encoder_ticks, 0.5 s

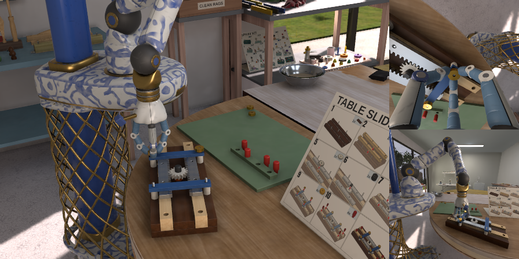R joints 6 47 -49 125 63 37 131, 306 -272 845, -1 -1 -100, -61 79 0, 18, tips 0 -17 146, 15 9 145, -15 7 146. Torso joints 570. Base. Camera 937 -1206 1426, -43 80 -42, 89 45 -4
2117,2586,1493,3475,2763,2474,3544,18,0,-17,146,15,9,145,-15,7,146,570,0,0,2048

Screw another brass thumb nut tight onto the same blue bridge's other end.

2102,2600,1473,3474,2783,2489,3658,3,1,-2,139,-3,-2,134,3,0,137,570,0,0,2048
